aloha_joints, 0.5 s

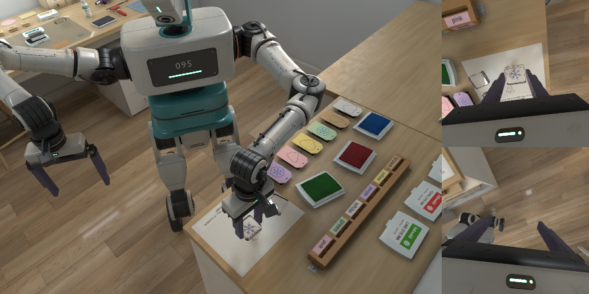R joints -22 118 28 117 -65 82 -143, 374 -346 166, 0 0 -100, 0 -100 0, 128. L joints 87 14 -85 65 86 -93 77, 557 77 63, -1 0 -100, 45 -90 -1, 57. Torso joints 298. Base. Camera 972 -34 834, -68 10 -73, 22 97 -8
[1.522, 0.243, -1.481, 1.132, 1.505, -1.631, 1.348, 0.45, -0.378, 2.066, 0.492, 2.034, -1.132, 1.427, -2.497, 1.00, 0.298, 0.000, 0.000, 0.000]

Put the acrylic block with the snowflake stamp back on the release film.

[1.481, 0.000, -1.491, 0.706, 1.446, -1.552, 1.205, 0.37, -0.378, 2.065, 0.491, 2.033, -1.132, 1.428, -2.498, 1.00, 0.298, 0.000, 0.000, 0.000]
